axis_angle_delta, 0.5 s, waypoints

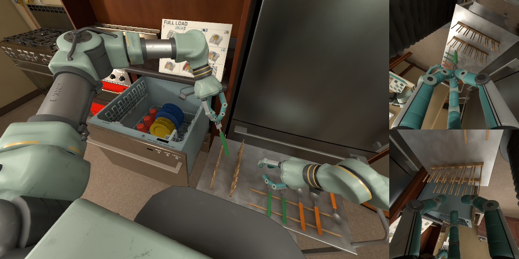R 427 -135 417, 36 50 -79, -78 63 5, 34, tips 0 -25 147, 21 13 147, -21 12 147. L 495 85 548, -22 -44 -87, 56 67 -49, 0, tips 0 10 147, 6 -3 147, -6 -4 146. Base. Head 20 48. Camera 101 26 920, 63 23 -74, 34 -94 0

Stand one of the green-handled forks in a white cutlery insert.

right position: -0.7 -4.6 -3.5; rotation: -0.32 0.54 -0.78 28.3; gripper: 3.3; index: 0.0 0.0 0.0; middle: 0.0 0.0 0.0
left position: 2.1 6.9 2.3; rotation: 0.32 -0.40 -0.86 28.5; thumb: 0.0 -1.0 -0.5; index: -1.4 0.9 -0.9; middle: 1.3 0.8 -0.9
base: 0.0 0.0 0.0
